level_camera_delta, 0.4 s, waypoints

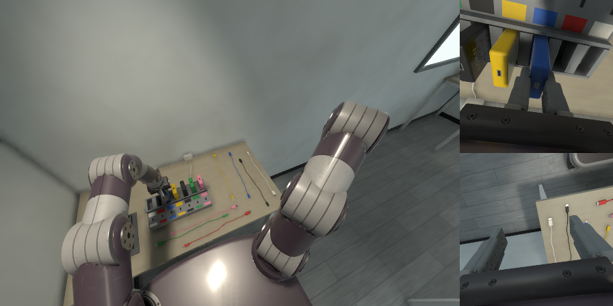R 341 651 389, 0 100 0, -92 0 -39, 94. L -347 805 438, -9 97 21, -91 0 -41, 22. Base. Camera 917, 0 75 66, 100 0 0

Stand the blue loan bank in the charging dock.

R500500500500500500500 L500512499500500500478 B500500500
